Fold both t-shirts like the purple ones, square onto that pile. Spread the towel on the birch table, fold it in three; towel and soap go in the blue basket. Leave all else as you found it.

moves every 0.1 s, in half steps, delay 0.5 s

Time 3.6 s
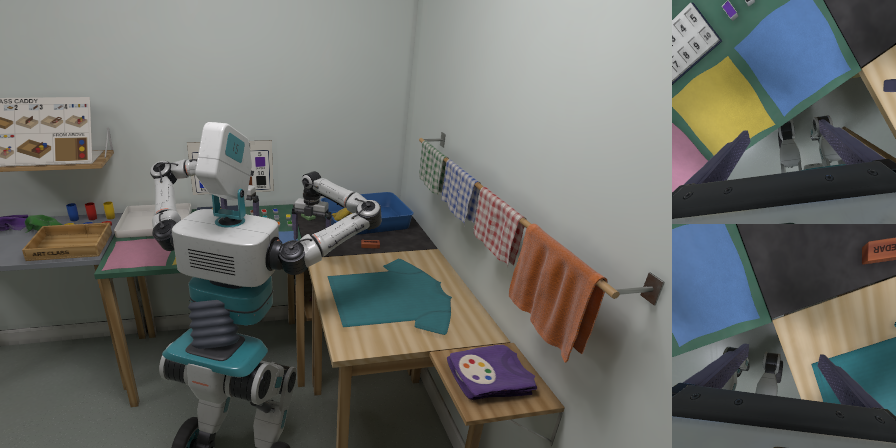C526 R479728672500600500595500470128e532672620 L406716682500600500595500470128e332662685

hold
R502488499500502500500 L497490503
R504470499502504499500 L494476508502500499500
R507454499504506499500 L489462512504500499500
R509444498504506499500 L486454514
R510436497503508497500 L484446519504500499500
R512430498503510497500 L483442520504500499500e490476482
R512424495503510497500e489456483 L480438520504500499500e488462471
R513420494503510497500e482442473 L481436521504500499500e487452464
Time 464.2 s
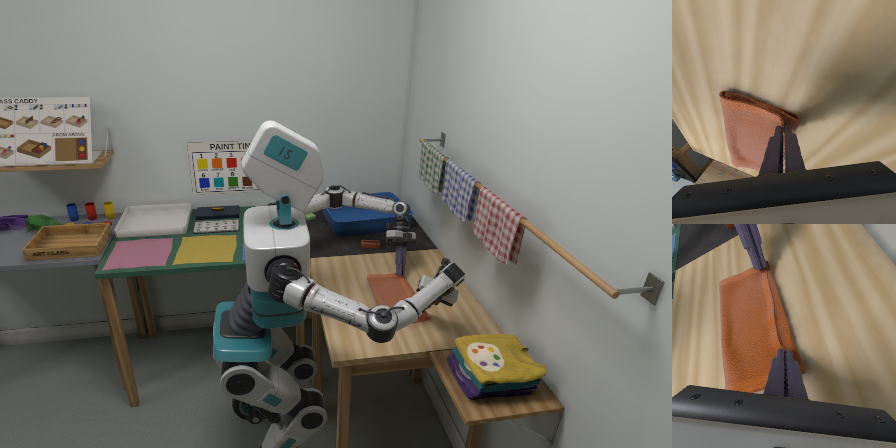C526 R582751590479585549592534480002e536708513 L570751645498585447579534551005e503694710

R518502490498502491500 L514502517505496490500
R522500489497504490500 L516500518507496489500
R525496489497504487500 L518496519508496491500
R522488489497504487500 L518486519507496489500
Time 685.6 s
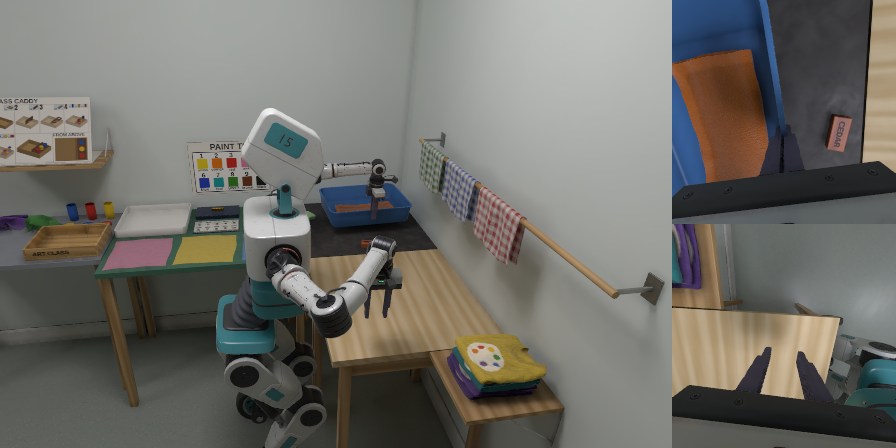C526 R536727547499599514400500491047e500672473 L550736748498599512524512404003e477675730

L505524503503498503500
L504524502
L501522502503500500500
L498512501
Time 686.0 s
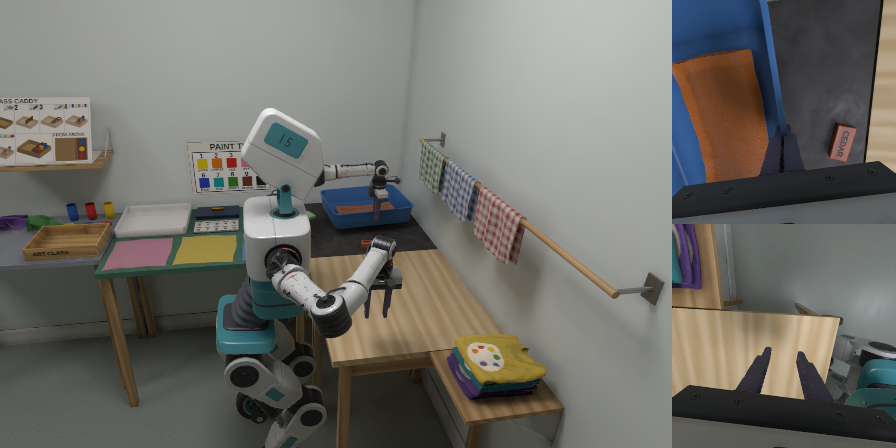C526 R536727547499599514400500491047e500672473 L553739750498599511527511404003e481676728

L498502501
hold
hold
L500500500
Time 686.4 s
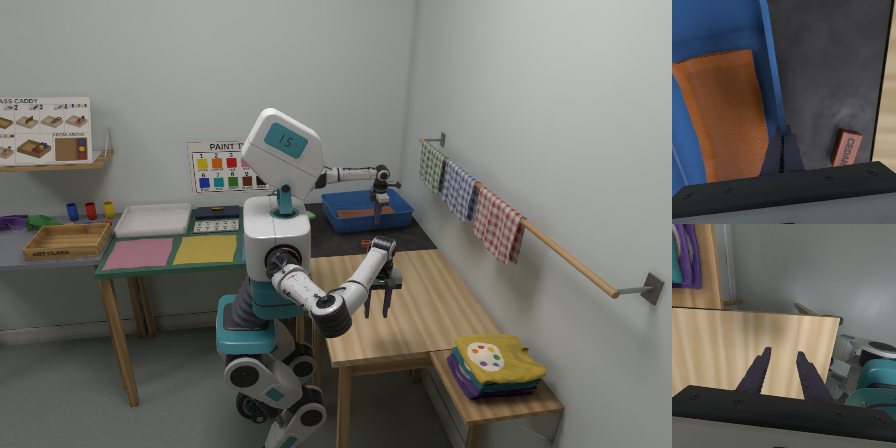C526 R536727547499599514400500491047e500672473 L554745750497599510527511404003e483679727

L500504500501500502500
L500506500
L500504500
L500500500503500500500
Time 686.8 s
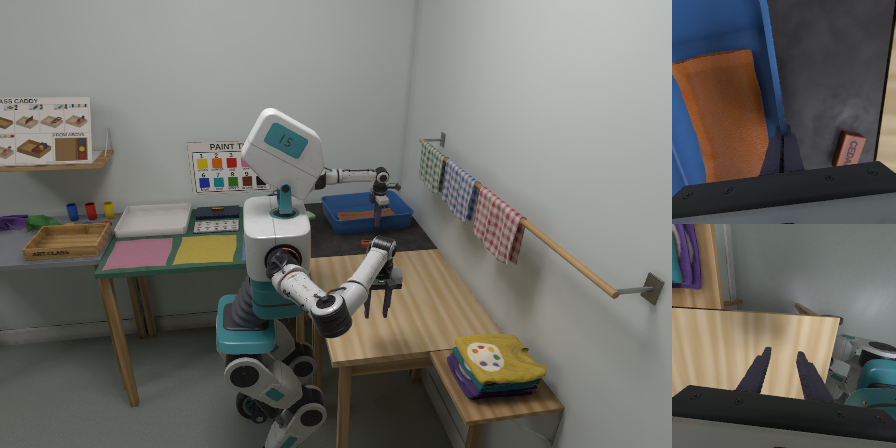C526 R536727547499599514400500491047e500672473 L554747750498599510527510404003e482680727

hold
hold
L500500500497500500529
hold
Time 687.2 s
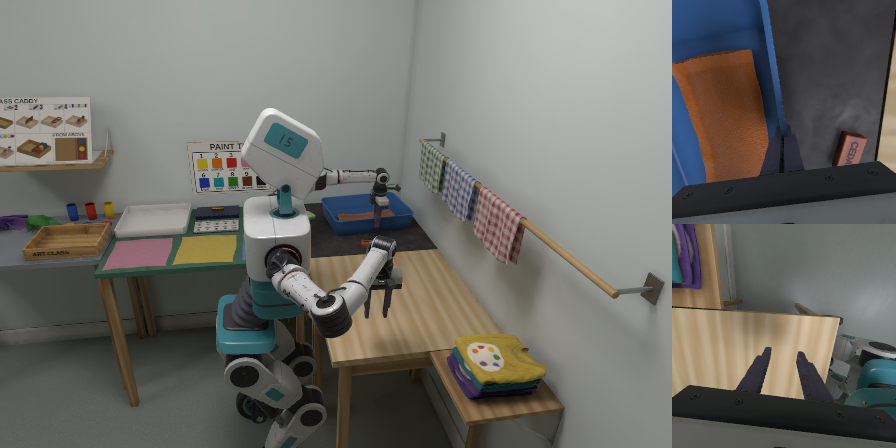C526 R536727547499599514400500491047e500672473 L554748750498600509527509404003e483680727

hold
hold
hold
hold
L500498500500500500500
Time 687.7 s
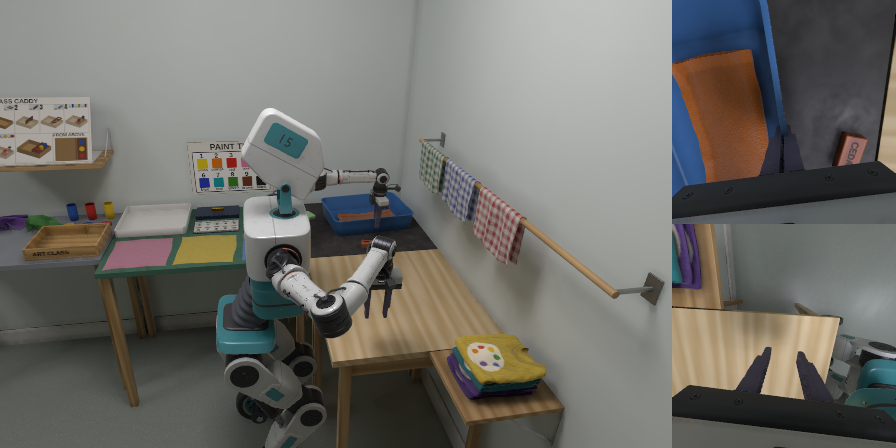C526 R536727547499599514400500491047e500672473 L554748750498600509527509404003e483680727

L500484497
L500468494
L500460494e500476497
L500460497500500500505
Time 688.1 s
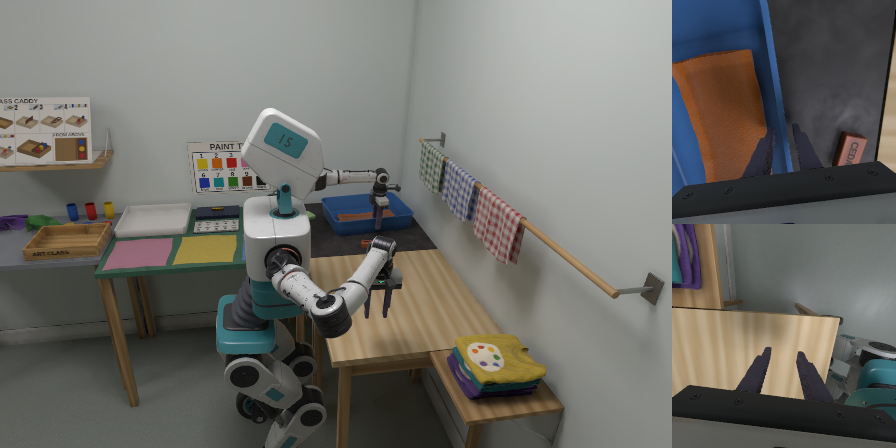C526 R536727547499599514400500491047e500672473 L554748750498600508527509404032e483680727

L500458500
L497456500500498497510
L488452505499498496500
L478452511500498494506
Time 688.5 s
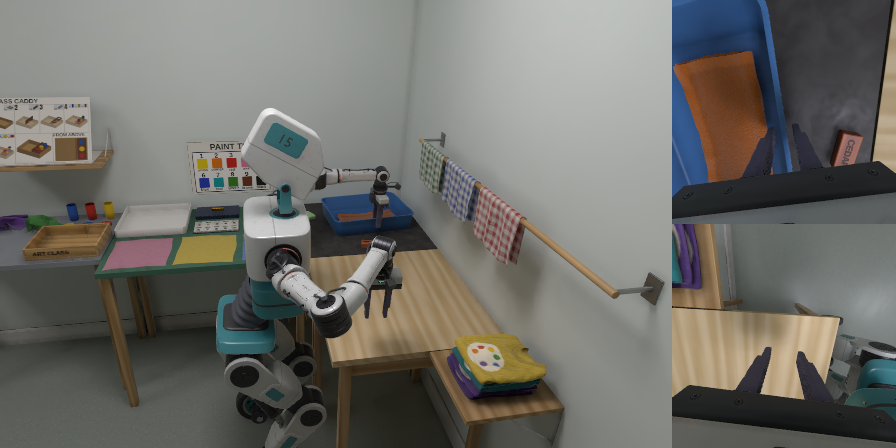C526 R536727547499599514400500491047e500672473 L554745750498600508527509404032e482679727

L473460515499496493500
L470472515499496493500
L481486508
L494496502
